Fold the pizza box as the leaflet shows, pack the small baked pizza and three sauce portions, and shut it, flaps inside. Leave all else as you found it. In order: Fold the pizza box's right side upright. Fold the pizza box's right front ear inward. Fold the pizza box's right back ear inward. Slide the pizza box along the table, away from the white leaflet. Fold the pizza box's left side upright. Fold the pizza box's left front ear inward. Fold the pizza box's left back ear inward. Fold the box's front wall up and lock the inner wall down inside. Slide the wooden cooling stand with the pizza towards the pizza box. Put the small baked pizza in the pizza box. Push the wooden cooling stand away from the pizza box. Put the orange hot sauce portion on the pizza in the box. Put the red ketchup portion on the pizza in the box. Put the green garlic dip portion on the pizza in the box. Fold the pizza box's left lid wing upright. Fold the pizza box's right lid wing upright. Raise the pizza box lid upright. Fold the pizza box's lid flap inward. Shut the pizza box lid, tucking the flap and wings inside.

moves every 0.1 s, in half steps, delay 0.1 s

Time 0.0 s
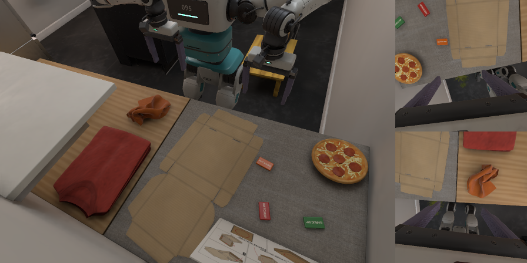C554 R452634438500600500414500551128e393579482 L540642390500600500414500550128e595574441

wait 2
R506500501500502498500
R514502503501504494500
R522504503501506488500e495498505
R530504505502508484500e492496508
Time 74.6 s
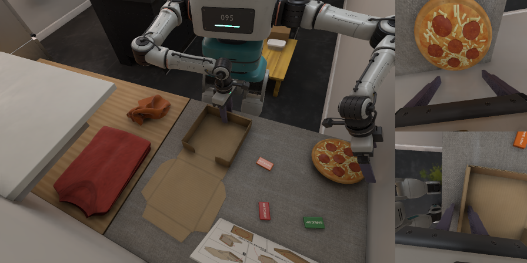C554 R509690407506600496449500414040e434611432 L624677337549584477543500590128e635606412

hold
hold
hold
L502514498
L504528498
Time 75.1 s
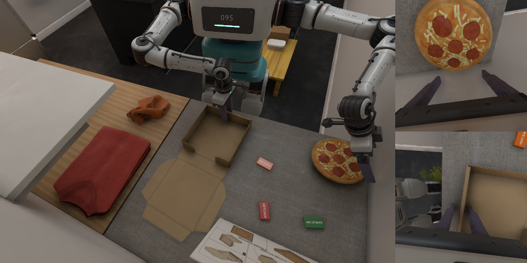C554 R509690407506600496449500414040e434611432 L624677337549584477543500590128e635606412

L502530500
L500524500
L500520500
L498518500
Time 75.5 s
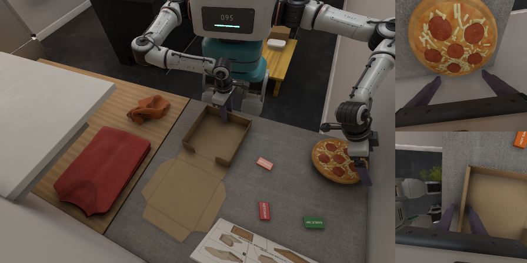C554 R509690407506600496449500414040e434611432 L625683336549584477543500590128e634607411

L494510502
L490502505
L488500505
L486500505
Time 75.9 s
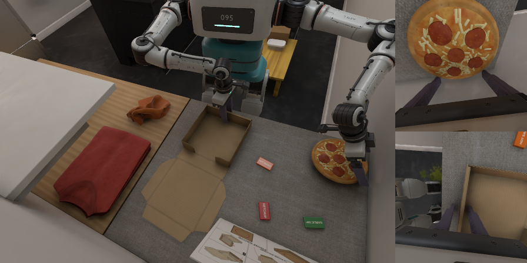C554 R509690407506600496449500414040e434611432 L623685337549584477543500590128e634608410

L483500507
L479502510
L477502512
L477502512
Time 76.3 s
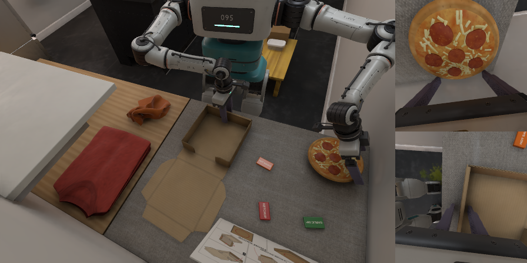C554 R509690408506600496449500414040e434611432 L620685339550584477543500590128e633608410

L479502510
L483502507
L508502495
L533502483
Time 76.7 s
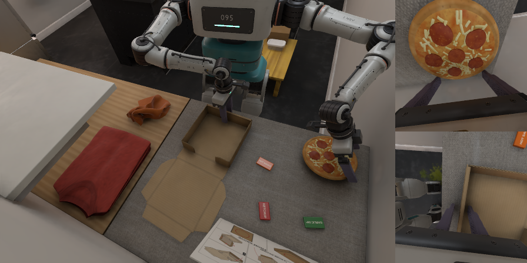C554 R509690408506600496449500414040e434611432 L616685340550584477543500590128e632608409

L531500485
hold
L502500500
hold
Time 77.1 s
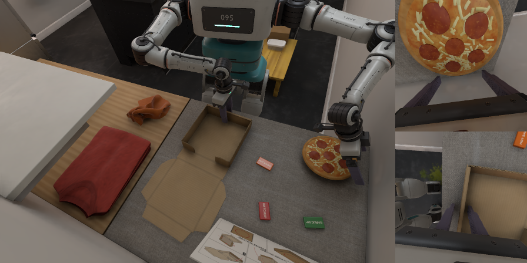C554 R509690408506600496449500414040e434611432 L621685338549584477543500590128e633608410

L502500500500500500460
L502504498500500500460
L504506498500500500460
L504508498
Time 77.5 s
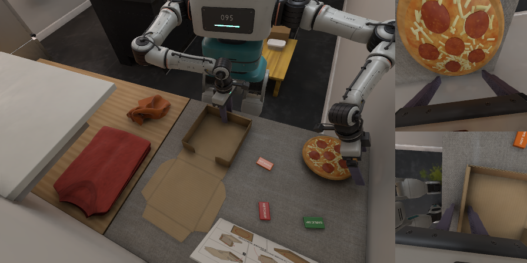C554 R509690407506600496449500414040e434611432 L621686338549584477543500590128e633608410

L506510498500500500460
L506512498500500500471
L504512500
L494508502
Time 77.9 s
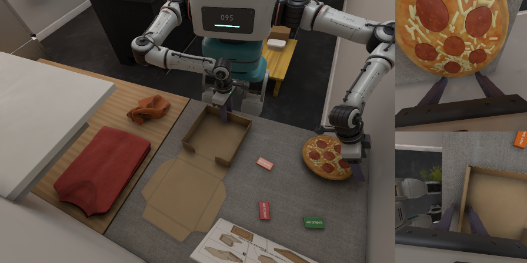C554 R509690407506600496449500414040e434611432 L622688337549584477543500590088e633609410

L486502505
L483500507500502500500
L481500510500502502500
L469500515503502508500e500492498
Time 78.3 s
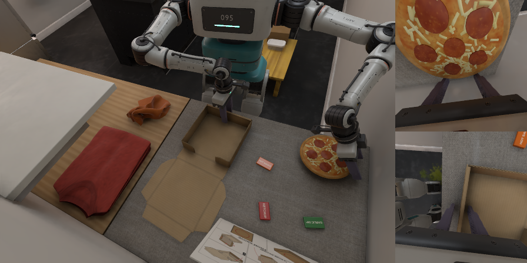C554 R509690407506600496449500414040e434611432 L620689339549584476544500590076e633609409

L457502520507502511500
L450502520507504515500
L448502522509504515500
L450502524509504515500
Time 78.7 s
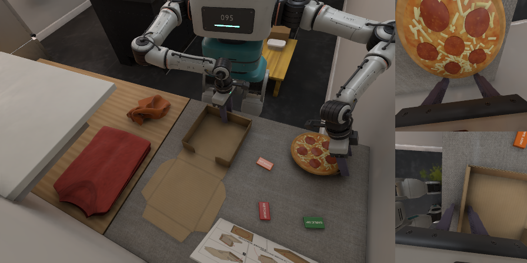C554 R509690407506600496449500414040e434611432 L611689343541589479545500589077e633608409

L450504524509504517500
L450504526509502517500
L450502526509500515500
L450502526509500515500
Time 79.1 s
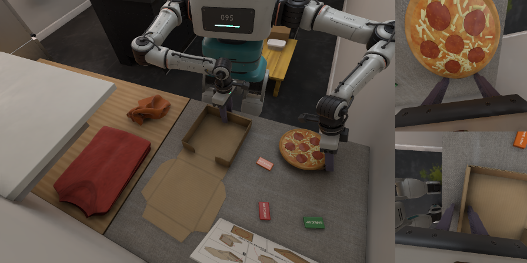C554 R509690407506600496449500414040e434611432 L600689348530594484547500588077e633608409

L452502524507500515500
L462502521507500513500
L473500514505500510500
L492484503502500506500
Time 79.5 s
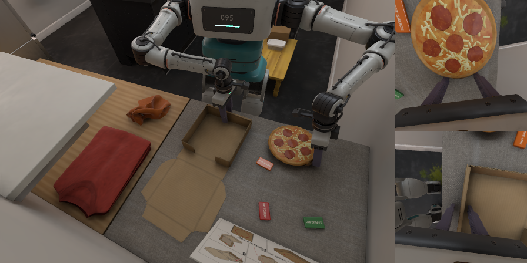C554 R509690408506600496449500414040e434611432 L590689353520597490547500588076e632609409

Re500502500 L506466498e504484506
L506452498
L500446500
L500464500
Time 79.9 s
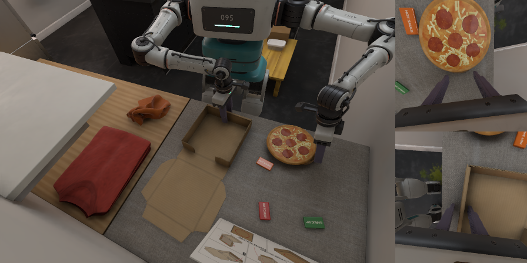C554 R509690408506600496449500414040e434612432 L590681353518598490547500588076e633606410

hold
hold
hold
R500464500 L500476500
R500428500e500456500 L500454500e500494500
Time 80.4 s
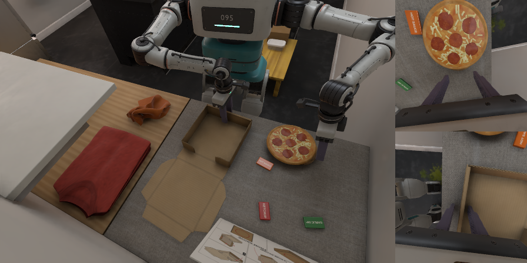C554 R509690407506600496449500414040e434612432 L590678353518598490547500588076e633605410

R500416500e500448500 L500464500e500490502
R500424500
R500454500
hold
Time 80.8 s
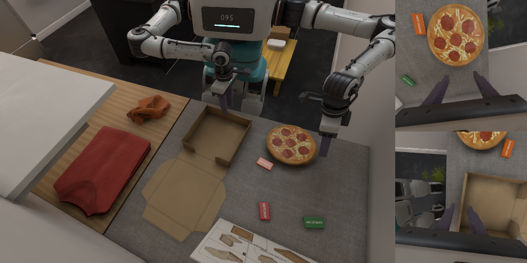C554 R509673407506600496449500414040e433602432 L590672353518598490547500588076e634603410

R500500500
hold
R496500500500504500500 L496500502500498500500
R478498498500516500500 L481498510500484504500
R459494495500528498500 L463494515499472506500
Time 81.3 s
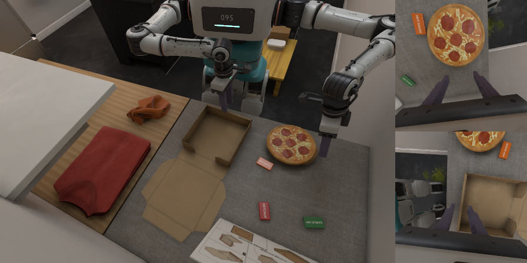C554 R509672408506600496448500415040e433601432 L590672353518598490546500589076e633603410

R451492496498534496500 L453494518499468508500
R451492496498536496500 L454494520499466508500
R452492498498534498500 L456494520499466508500
R452492498498534498500 L456494520499466510500
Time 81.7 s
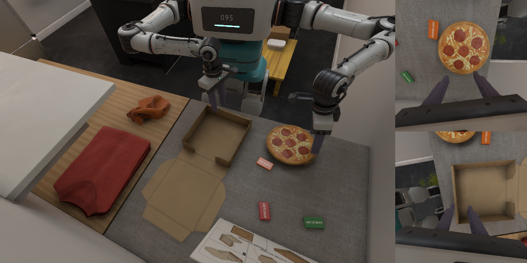C554 R499670407507599493429501430040e423601437 L581670357515599493524503597076e631603408

R451492496500536496500 L456494520499466510500
R451492496500536496500 L456496520499466510500
R451494496498534498500e464490531 L453496518499466508500e485492487
R451494496498534498500 L453494518499466508500e487492489
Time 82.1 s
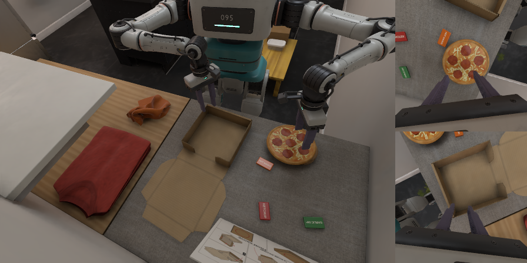C554 R488668406508599490412502452040e414600444 L571669362509599495497505600076e628603405

R450492496500534498500 L455492518499466510500e485494489
R450492498500534498500 L455494518501466510500
R450492498498536498500 L455494518499466510500
R450492496498536496500 L455494518499466510500
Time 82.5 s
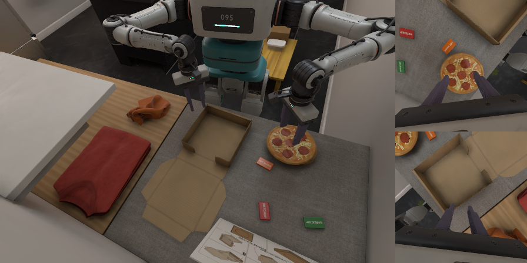C554 R477667405507599487403503477040e407599451 L561668366503600496471505596076e625602403

R450492496498534496500 L455494518499466508500
R450494496498534498500 L455494518499466508500
R450494496498534498500 L455494518499468510500
R452492498500534498500 L455494518499468510500
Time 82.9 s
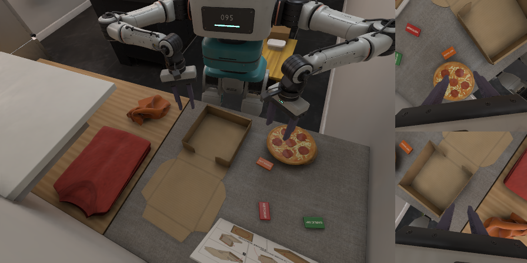C554 R466665404505598483400506504040e401599459 L550666369498600494446504584076e622601401

R452492498500534498500 L455494518501466508500
R453492496498532496500 L453494518501466508500e481494488
R470496497498520498500 L455494516499466510500e479488490
L457494516499466510500
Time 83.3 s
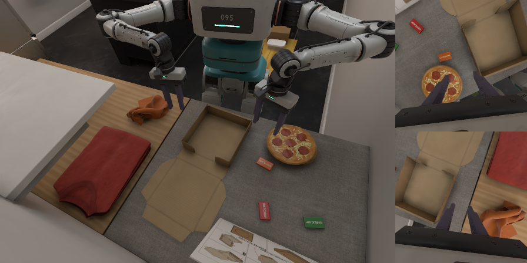C554 R455663404503598481405509529040e396599466 L540665374493599493427500568076e617601398

R500500500 L455494516499466510500
L455494516499466508500
R500500500500500500500 L455494518499466508500
L459494515499468510500
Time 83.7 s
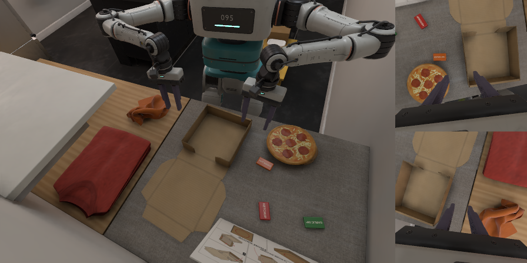C554 R453663404502598481406509532040e396599467 L530664377489599489411495546076e612599395

L475496508499480506500
L492498503
hold
hold
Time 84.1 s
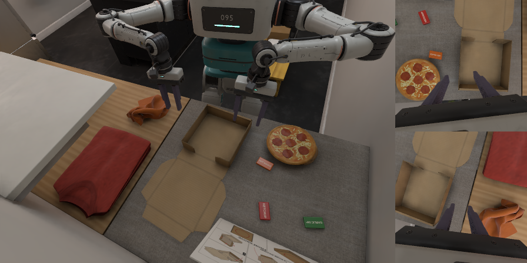C554 R453663404502598481406509532040e396599467 L524663379486598486406492532076e608599394

B500500501
B500500509
B500500524
R502500500 B500500541
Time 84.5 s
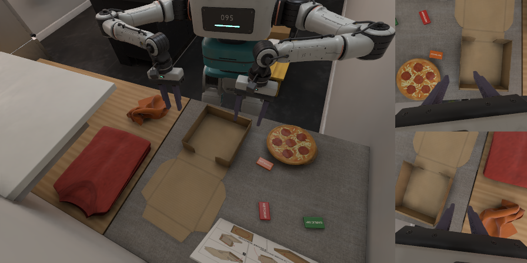C554 R454663403503598481405509531040e396599465 L526663379487598486405491531076e610599395

L504500500 B500500554
B500500561
R502498500 B500500564
B500500561
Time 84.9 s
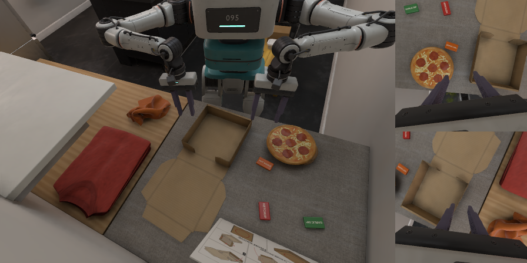C554 R470663393506598482402509516040e402599446 L544663381489598484402491516076e625599409

B500500554
B500500542
R498500500 B500500526
hold
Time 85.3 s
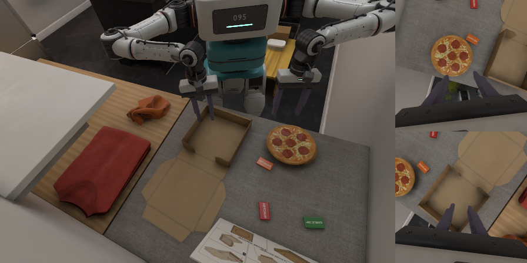C554 R488663385508598483400509499040e413599426 L563663386491598482400491499076e638599427

R496502499 L496500499
hold
R499500502
hold
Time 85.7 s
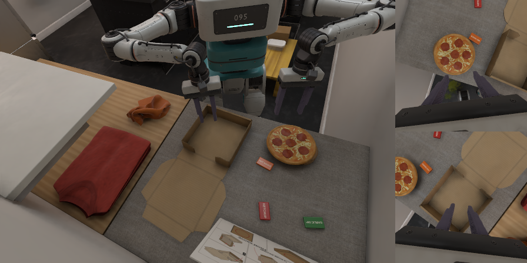C554 R489663385509598483400509498040e414599424 L564663386492598482400491498076e639599429

hold
R504500499500498500540 L501500498500502500540
R530504496499484502540 L506502491500516500500
R558508493501470504540 L511504484499528498500
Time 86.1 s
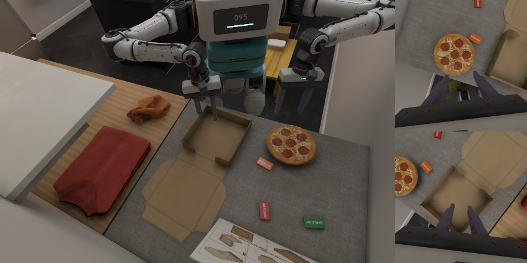C554 R490663385509598483400509497040e414599424 L564663386492598482400491499076e639599429

R571508490501464504540 L513504481499534498500
R571508490501464502540 L513504481501536498500
R571508492501464502536 L513504481501536498500
R571508492499464504500 L514504479499534498500
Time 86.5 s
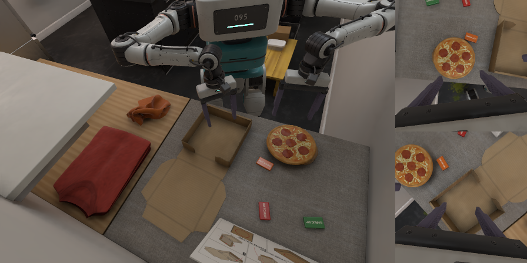C554 R504665383510599486404506472100e426600415 L567664382489598485403493523116e640600430

R571510490499464504500e564496472 L514504479499534498500
R569510490501464502500 L513504481499534498500
R569508492499464502500 L513504483498534499500
R569508492499466504500 L513504481498536499500
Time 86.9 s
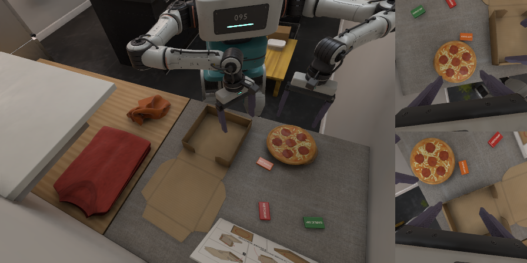C554 R520667381510599490416503447116e440600409 L570664378487598487413495548116e640602430

R571508490499466504500 L513504481499536498500
R571508490499464502500 L513504481499534498500e497496497
R569510492499464502500 L513504481499534498500
R565516491501466502500 L513504481499536498500
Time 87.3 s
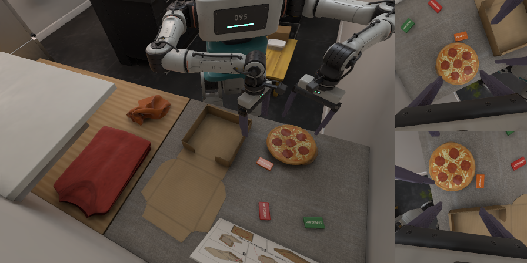C554 R535669379510599493433501425116e457602405 L573666374485598491429496570116e640603430

R550542493499474502500 L513504481499536498500
R530562496498486501500e531528500 L513504481499534498500
R513544497498494499500e513518499 L513504481499534498500
R502514499e502506499 L515504481499534498500
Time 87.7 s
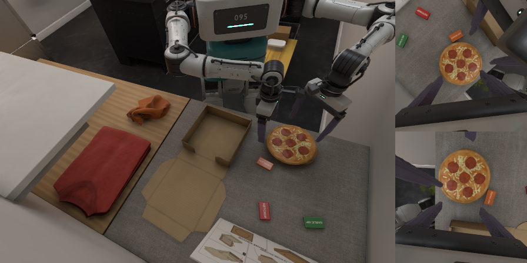C554 R547677378509600495449500414116e469607404 L576666369484599494450497587116e638603428

R500502500e496502499 L515504483499534498500
Re501500498 L513504481499536498500
L513504481499536498500
L515504481499534498500
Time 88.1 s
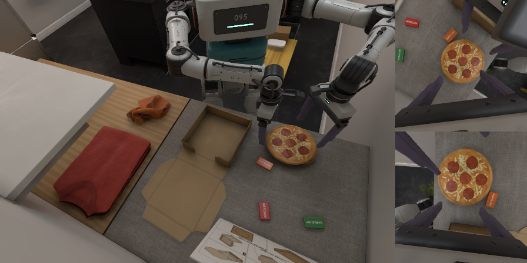C554 R547679378509599495450500413116e470608404 L580667365485599498476498597116e636604426

L515504481497534497500
L516504479497534497500
L514504479499534498500
L513504481499536498500
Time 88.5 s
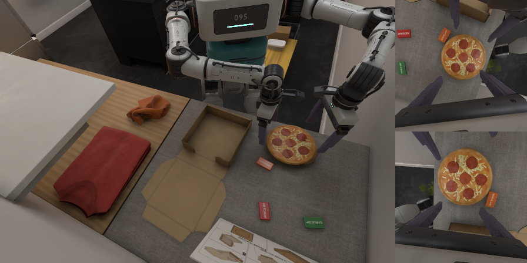C554 R547679377509599495450500413116e469608404 L583668361486599500503500600116e633605423

L515504481499536498500
L515506481499534498500
L513510481499534498500
L513518481499534498500e482500489
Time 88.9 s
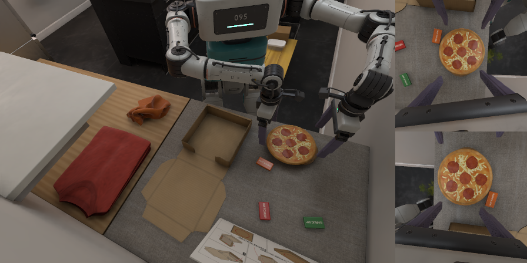C554 R547679378509599495450500413116e469608405 L586669357488599504530500596116e629606420

L512540485499526498500
L509556490499518498500
L504542495498510499500
hold
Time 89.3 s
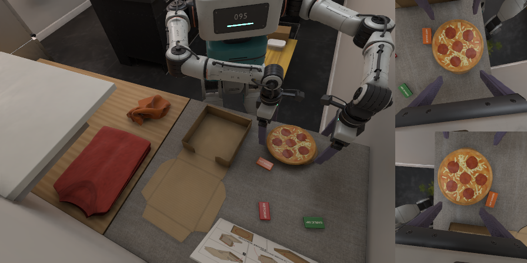C554 R547679378509599495450500413116e469607404 L589677353491599505549500587116e626609418

hold
hold
hold
hold
hold
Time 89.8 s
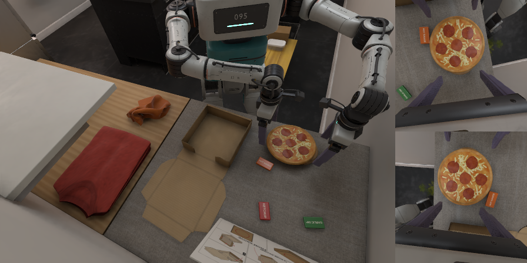C554 R547679378509599495450500413116e469607404 L589679353491599505550501587116e626609418

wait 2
R500520500 L498520501
R502538499 L495538503
R505540497 L493540504
R507532496 L490532506
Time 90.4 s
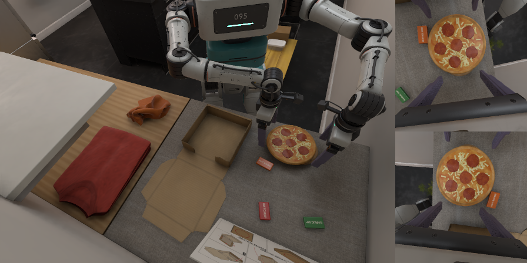C554 R547683377509599495450500413116e470610405 L588683353491599505550500587116e626611418

R512518493 L487518509
R515506492 L485508508
R514500494 L488500507
R512500495 L488500505
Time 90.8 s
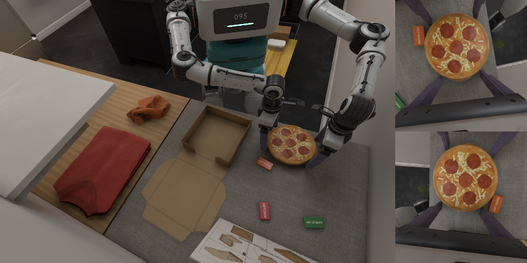C554 R550688376509599495450500413116e473612405 L586688355491599505550501587116e626614418

R507500496500500500500 L493498502
L493500504
hold
hold
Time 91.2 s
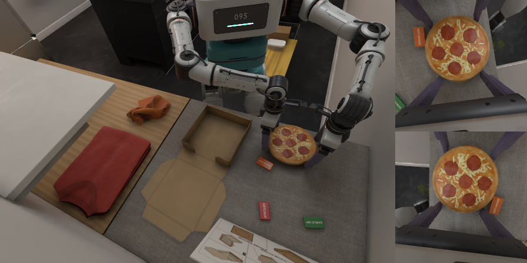C554 R551688376508600496450500413117e475613405 L585688355491600504550501587116e626614419

R505490497 L493492502
R505480497 L493482502
R505466497 L493468502e501480498
R505456497e499472498 L493458504
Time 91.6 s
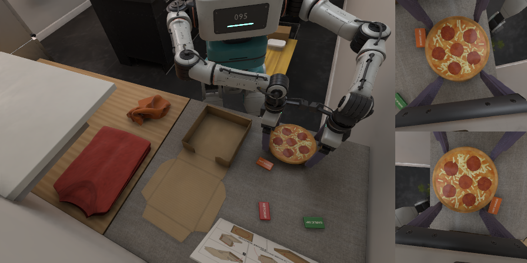C554 R551685375508600495450500413117e475612405 L585685355491600504550501587116e626613419

R505452497 L493454504
R505454497 L493456502
R507472498 L493472502
R505488497
